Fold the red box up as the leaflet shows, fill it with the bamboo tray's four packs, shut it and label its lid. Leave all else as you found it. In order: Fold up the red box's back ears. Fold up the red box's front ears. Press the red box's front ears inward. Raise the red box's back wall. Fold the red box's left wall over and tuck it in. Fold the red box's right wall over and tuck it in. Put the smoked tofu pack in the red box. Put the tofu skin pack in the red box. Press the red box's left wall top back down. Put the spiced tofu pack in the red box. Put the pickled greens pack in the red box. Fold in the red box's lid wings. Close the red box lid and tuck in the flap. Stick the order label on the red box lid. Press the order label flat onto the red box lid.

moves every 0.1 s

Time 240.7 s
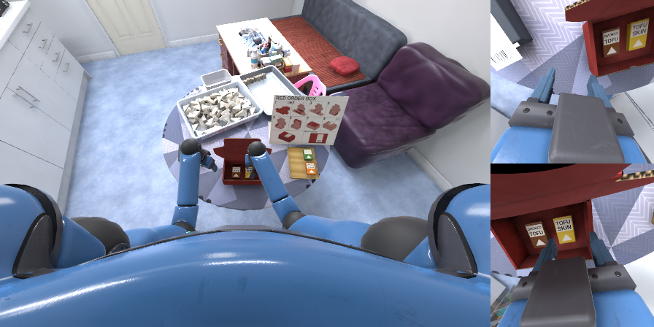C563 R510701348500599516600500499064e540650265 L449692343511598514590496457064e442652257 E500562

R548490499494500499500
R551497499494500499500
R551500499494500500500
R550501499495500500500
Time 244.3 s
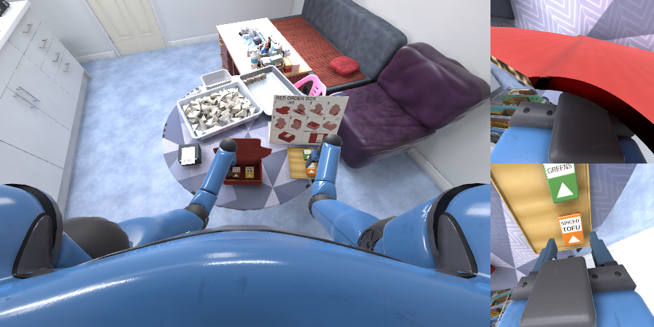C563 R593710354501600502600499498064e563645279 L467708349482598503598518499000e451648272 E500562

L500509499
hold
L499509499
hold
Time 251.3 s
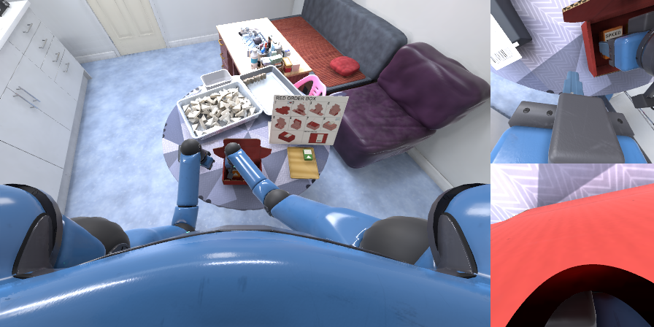C563 R482718349501600502600499500049e524641282 L449692343511598514590496457000e441652256 E500562

hold
hold
hold
hold
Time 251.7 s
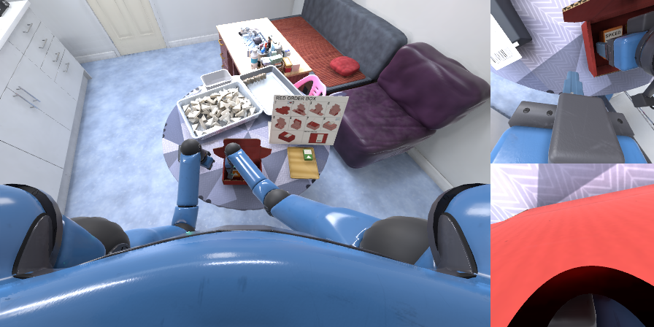C563 R482718348501600502600499500064e524640282 L450692342511598514590496457000e442652256 E500562

R501487499
R502466499
R510457500
R524462500501500500500
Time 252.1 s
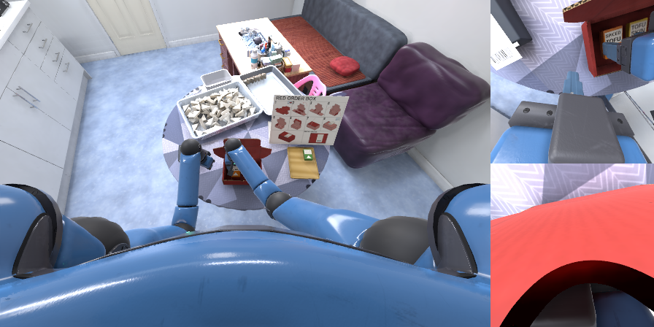C563 R484707348500600502600500500064e526642280 L450692343511598514590496457000e442652256 E500562

R537475499502501499500
R546488499503501499500
R551496499504500500500
R552500499504500500500
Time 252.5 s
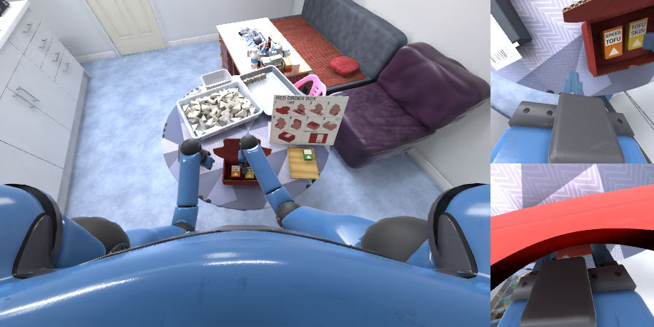C563 R502700348500600507600500500064e536648272 L450692342511598514590496457000e441652256 E500562

R552500499504500499500
R551500499504500499500
R551500500504500500500
R551500500504500500500
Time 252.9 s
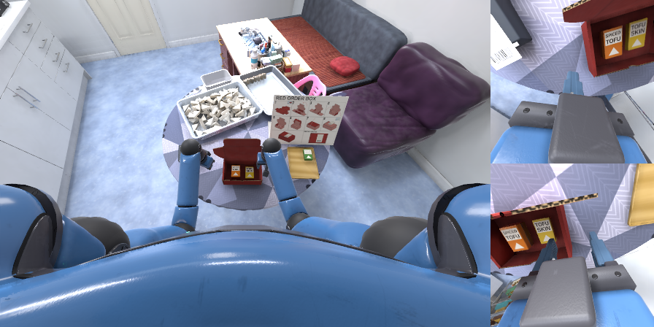C563 R525700348500599513600500500064e544651263 L450692343511598514590496457000e441652256 E500562

R551501501503500499500
R551502504503501499500
R549503509503501499500
R548504516
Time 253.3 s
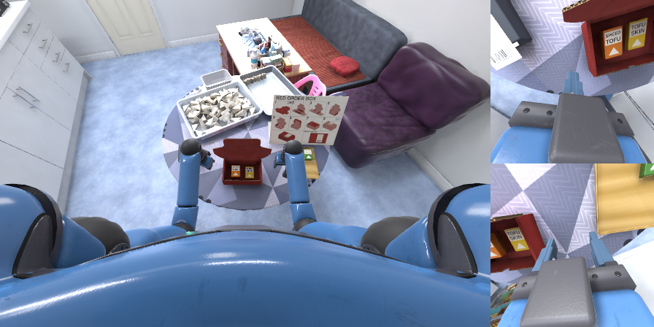C563 R547701350501598518600500499064e549652260 L449692343511598514590496457000e441652256 E500562

R545507522501500499500
R543508526
R542509528
R542509529
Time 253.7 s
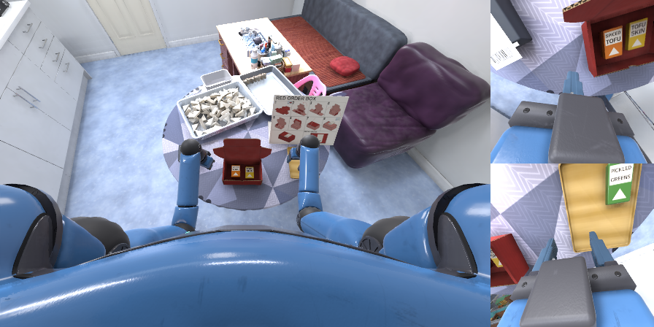C563 R567704360501598518600499499064e554649270 L450692342511598514590496457000e441652256 E500562

R541508529
R541508530
R540508530
R540508529
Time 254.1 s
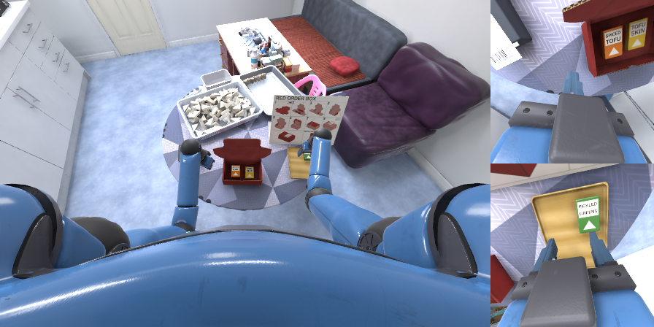C563 R585708373501598518600499499064e562642286 L449692343511598514590496457000e441652256 E500562

R531506522
R515502511
hold
hold
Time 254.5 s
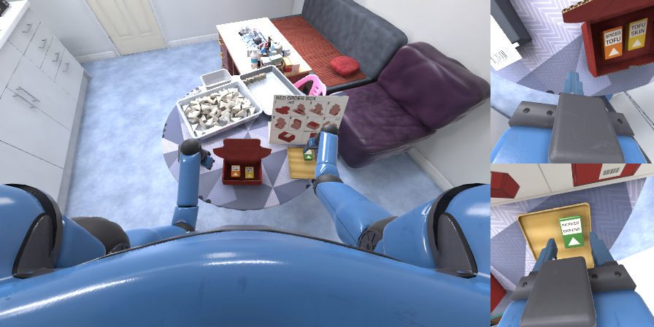C563 R594710378501598518600499499064e567636294 L449692342511598514590496457000e441652256 E500562

R499499500
hold
hold
R500512501500501500500
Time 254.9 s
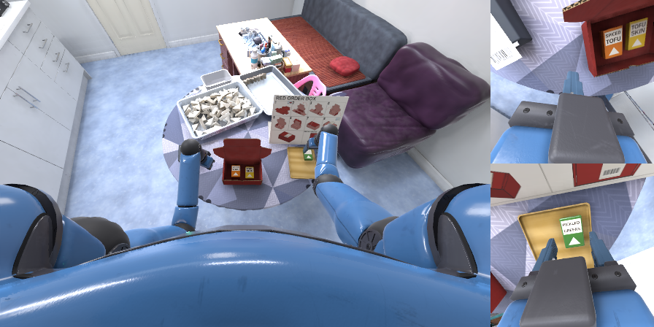C563 R594710379501598519600499499064e567636294 L450692343511598514590496457000e442652256 E500562

R500522501
R500523501500501500500
R500519501
R500514499
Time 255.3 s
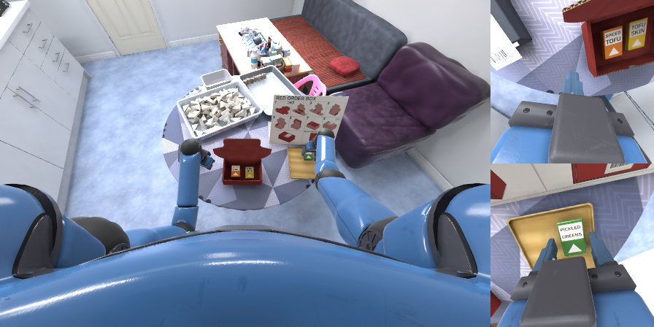C563 R594720379502598518600499498064e568632298 L449692342511598514590496457000e441652256 E500562

R500508500
hold
R500500500
hold
hold
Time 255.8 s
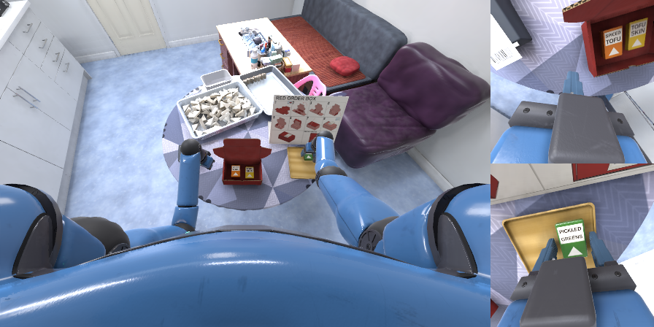C563 R594722379502598519600499498064e569631300 L449692342511598514590496457000e441652256 E500562

R500499500500500500481
hold
hold
R500500499
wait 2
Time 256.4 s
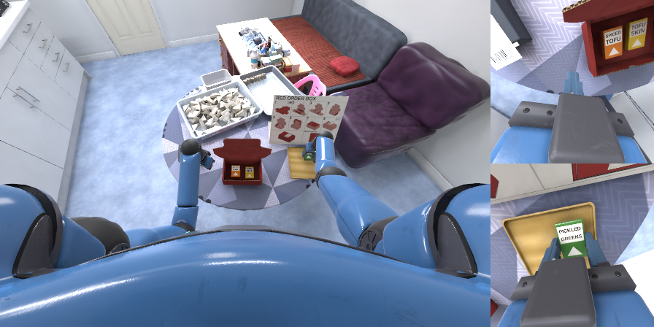C563 R594722379502598519600499498050e569631299 L449692342511598514590496457000e441652256 E500562

hold
hold
R500496500500500500495
R500480500
R498462499
